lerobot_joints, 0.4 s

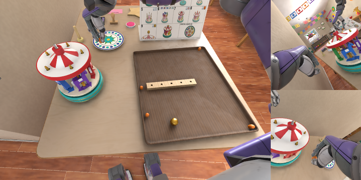R joints 129 30 -95 92 77 -56 33, 600 -11 937, 0 -1 -100, 82 58 -1, 7, tips 15 32 124, 24 52 125, 6 56 125, -10 43 56. L joints 101 94 -84 108 147 -16 -66, 518 362 909, 43 -24 -87, -76 42 -50, 10, tips 15 -34 125, 21 -60 126, 4 -59 125, -12 -60 122. Torso joints 342. Base. Head -18 59. Camera 174 -21 1205, 48 -16 -86, -31 -95 0
{"right_j1.pos": 129.4, "right_j2.pos": 29.9, "right_j3.pos": -95.1, "right_j4.pos": 92.4, "right_j5.pos": 76.9, "right_j6.pos": -56.3, "right_j7.pos": 33.0, "right_grip.pos": 7, "right_thumb_x.pos": 14.9, "right_thumb_y.pos": 32.5, "right_thumb_z.pos": 123.9, "right_index_x.pos": 23.8, "right_index_y.pos": 52.4, "right_index_z.pos": 125.5, "right_middle_x.pos": 5.6, "right_middle_y.pos": 55.8, "right_middle_z.pos": 125.1, "right_ring_x.pos": -10.3, "right_ring_y.pos": 43.4, "right_ring_z.pos": 56.0, "left_j1.pos": 100.5, "left_j2.pos": 94.4, "left_j3.pos": -84.4, "left_j4.pos": 107.8, "left_j5.pos": 147.1, "left_j6.pos": -16.1, "left_j7.pos": -65.7, "left_grip.pos": 11, "left_thumb_x.pos": 14.7, "left_thumb_y.pos": -34.2, "left_thumb_z.pos": 124.5, "left_index_x.pos": 21.0, "left_index_y.pos": -59.5, "left_index_z.pos": 125.7, "left_middle_x.pos": 4.1, "left_middle_y.pos": -59.3, "left_middle_z.pos": 125.0, "left_ring_x.pos": -12.4, "left_ring_y.pos": -60.3, "left_ring_z.pos": 121.7, "t1.pos": 342.0, "forward.pos": 0.0, "left.pos": 0.0, "turn_left.pos": 0.0, "pan.pos": -18.2, "tilt.pos": 59.3}

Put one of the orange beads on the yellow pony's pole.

{"right_j1.pos": 130.3, "right_j2.pos": 12.6, "right_j3.pos": -92.3, "right_j4.pos": 74.9, "right_j5.pos": 82.0, "right_j6.pos": -57.7, "right_j7.pos": 26.0, "right_grip.pos": 0, "right_thumb_x.pos": 15.9, "right_thumb_y.pos": 40.0, "right_thumb_z.pos": 122.0, "right_index_x.pos": 23.0, "right_index_y.pos": 48.5, "right_index_z.pos": 123.9, "right_middle_x.pos": 5.6, "right_middle_y.pos": 51.5, "right_middle_z.pos": 123.3, "right_ring_x.pos": -10.3, "right_ring_y.pos": 43.4, "right_ring_z.pos": 56.0, "left_j1.pos": 100.6, "left_j2.pos": 94.3, "left_j3.pos": -84.5, "left_j4.pos": 107.8, "left_j5.pos": 147.4, "left_j6.pos": -16.1, "left_j7.pos": -66.0, "left_grip.pos": 11, "left_thumb_x.pos": 14.6, "left_thumb_y.pos": -33.9, "left_thumb_z.pos": 124.3, "left_index_x.pos": 21.0, "left_index_y.pos": -59.7, "left_index_z.pos": 125.7, "left_middle_x.pos": 4.1, "left_middle_y.pos": -59.6, "left_middle_z.pos": 125.0, "left_ring_x.pos": -12.5, "left_ring_y.pos": -60.7, "left_ring_z.pos": 121.8, "t1.pos": 342.3, "forward.pos": 0.0, "left.pos": 0.0, "turn_left.pos": 0.0, "pan.pos": -18.2, "tilt.pos": 59.3}
